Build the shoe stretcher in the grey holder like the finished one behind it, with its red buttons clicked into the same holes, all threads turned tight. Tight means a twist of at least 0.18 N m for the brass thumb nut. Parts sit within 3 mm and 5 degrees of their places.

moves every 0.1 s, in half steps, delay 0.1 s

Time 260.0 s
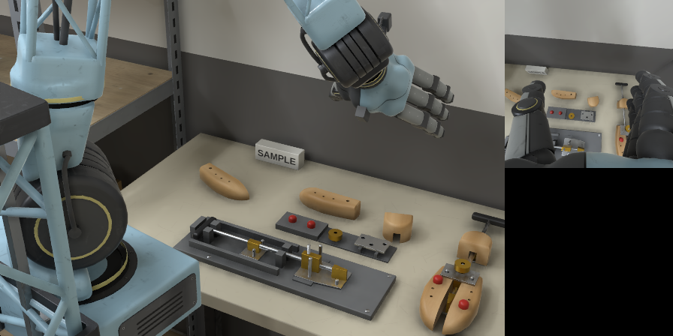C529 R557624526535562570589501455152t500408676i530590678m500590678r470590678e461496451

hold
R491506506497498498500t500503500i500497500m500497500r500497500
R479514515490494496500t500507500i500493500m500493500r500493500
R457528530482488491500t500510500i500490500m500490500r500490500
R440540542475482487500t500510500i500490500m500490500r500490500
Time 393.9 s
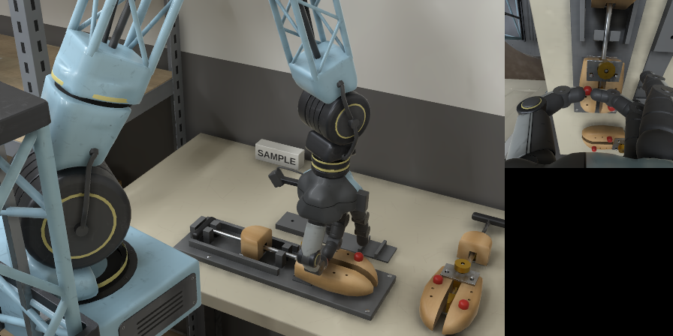C529 R530681494500600501550499587008t500482659i530597675m500513660r470596676e491506469

R500508500
R500500500
hold
hold
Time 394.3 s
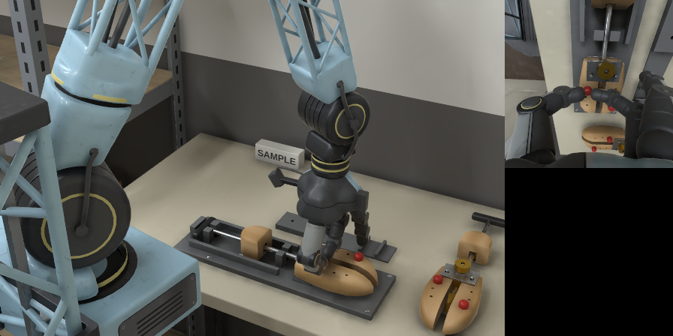C529 R530681494500600501550499587008t500482659i530596676m500513660r470595676e491507469

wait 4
R500498500
R500496500
R499494497
hold
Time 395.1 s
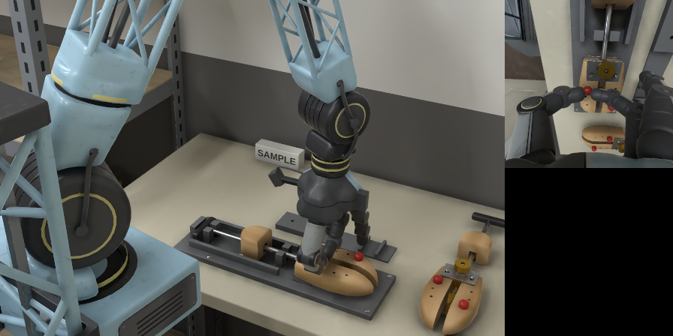C529 R530680494500600501550499587008t500482659i530596676m500513660r470595676e491506469

R499502497
R498506499
R500506500
R500504500
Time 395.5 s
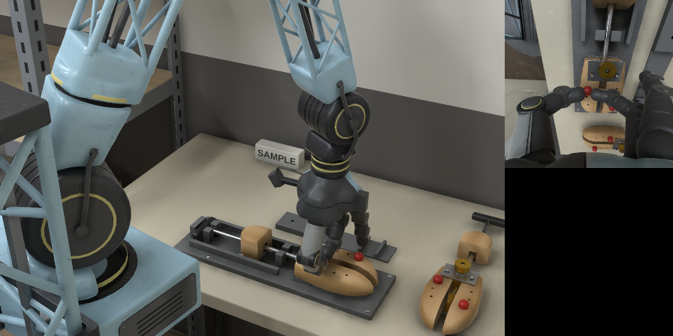C529 R530681494500600501550499587008t500482659i530596676m500513660r470595676e491506468

R500504500
R500506500
R500506500
R500506500
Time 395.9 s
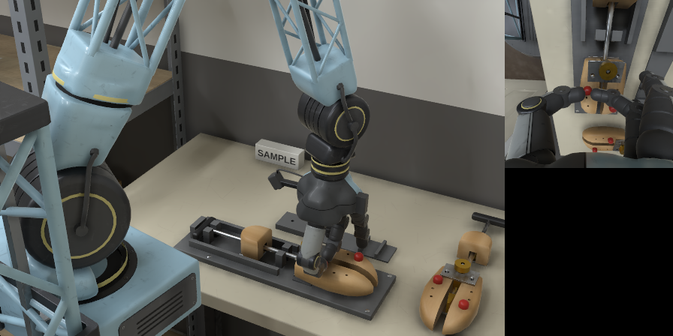C529 R530682494500600501550499587008t500482659i530596676m500513660r470595676e492507469

R500504500
R500506500
hold
hold
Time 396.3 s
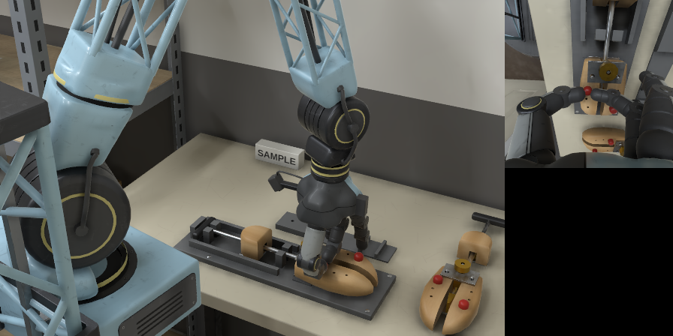C529 R530682494500600501550499587008t500482659i530596676m500513660r470595676e493507469

R500500500
hold
hold
hold
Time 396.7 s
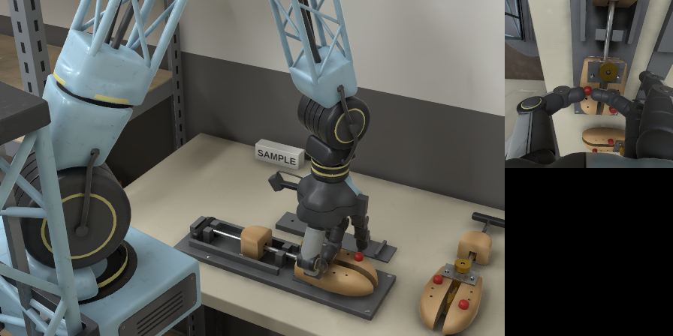C529 R530682494500600501550499587008t500482659i530596676m500513660r470595676e492507469

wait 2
R500508500t500517489i500499500m500474482r500499501
R500516500
R500520500
R500524500
R500526500
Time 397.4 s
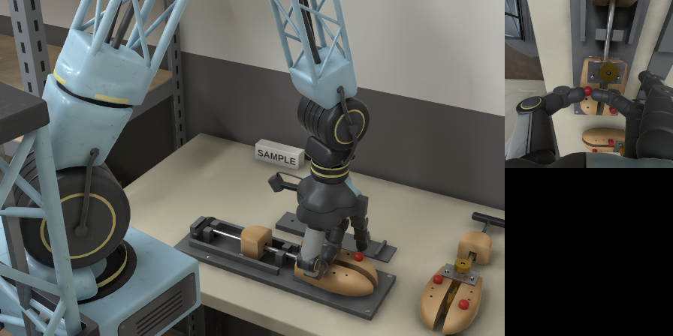C529 R530683494500600501550499587009t500482658i530595676m500513660r470595677e493508470

R500526500
R500516500
R500506500
R500500500
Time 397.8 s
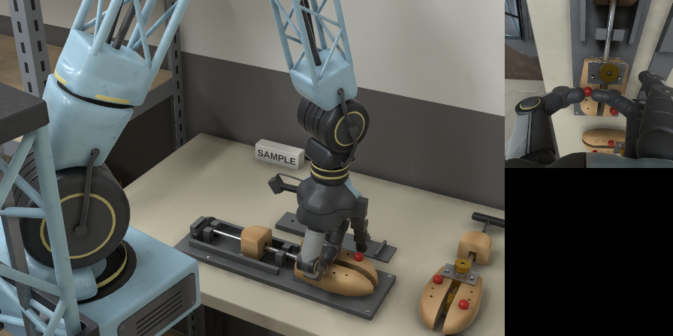C529 R530683494500600501550499587009t500481657i530595676m500514659r470595677e494508470

R498494499
hold
R500496500
hold
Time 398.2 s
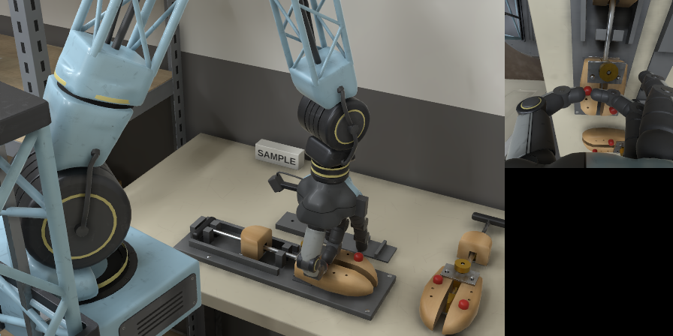C529 R530683494500600501550499587008t500482658i530595676m500513660r470595677e493508469

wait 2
Rt500509495m500486492
R500496500t500499500m500499500
Rm500501500
Rt500499500
